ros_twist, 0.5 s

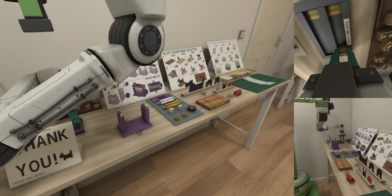R 650 199 37, -1 -12 -99, 100 -7 0, 29. Base. Camera 9 172 414, 76 -46 -46, -54 -84 -4

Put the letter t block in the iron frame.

twist: {linear: {x: -0.002, y: 0.000, z: 0.000}, angular: {x: 0.00, y: 0.00, z: 0.00}}
gripper: {position: 0.044}
cmd_vel: {linear: {x: 0.000, y: 0.000}, angular: {z: 0.000}}
